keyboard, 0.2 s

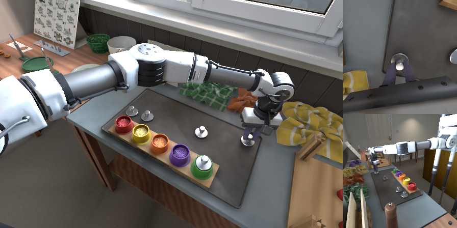R 303 521 404, -1 100 1, -100 -1 8, 21. Base. Camera 568, 3 72 70, 100 -4 0

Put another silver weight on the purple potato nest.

> a25 r12 s7 x5
